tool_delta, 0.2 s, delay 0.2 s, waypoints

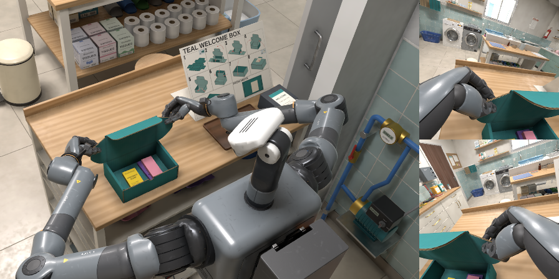R -27 1179 1186, -70 61 -37, -47 -1 88, 0, tips 17 39 123, 24 56 123, 6 55 125, -13 53 122. L -249 1183 1030, 60 61 52, 65 0 -76, 0, tips 16 -39 124, 24 -55 124, 6 -55 125, -13 -54 121. Base. Camera 1357, 8 73 68, 99 -10 0

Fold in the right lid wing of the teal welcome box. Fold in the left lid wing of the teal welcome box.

R499489504474502520501t500506498i500499499m500498499r501498500 L502510502528504479500t501492498i500502499m500502498r500502499 B500500500
